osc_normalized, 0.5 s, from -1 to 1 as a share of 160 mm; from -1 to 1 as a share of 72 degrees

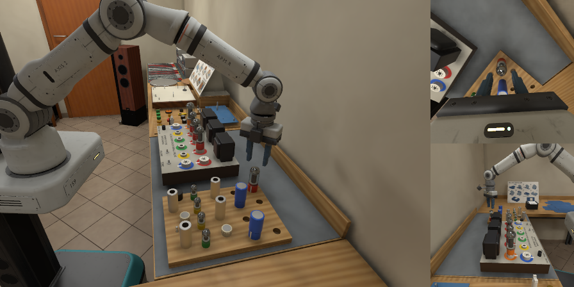R 719 19 140, 0 0 -100, 86 -50 0, 42. Base. Camera 589 -606 532, 0 88 -48, 100 1 3

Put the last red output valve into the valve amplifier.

[-0.013, 0.003, -0.236, 0.000, 0.000, 0.000, 0.24, 0.000, 0.000, 0.000]
